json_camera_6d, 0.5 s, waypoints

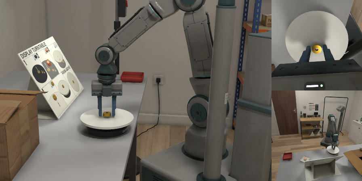R -108 82 1431, -2 95 30, 100 -1 9, 38. Base. Camera 580, 2 -95 -30
{"arm": {"position": [-0.108, 0.082, 1.431], "rotation": [-0.087, -0.297, 0.951, 0.996, -0.008, 0.088], "gripper": 0.038}, "base": [0.000, 0.000, 0.000]}

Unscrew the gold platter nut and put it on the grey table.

{"arm": {"position": [-0.108, 0.082, 1.431], "rotation": [0.734, -0.188, 0.653, 0.679, 0.232, -0.697], "gripper": 0.000}, "base": [0.000, 0.000, 0.000]}
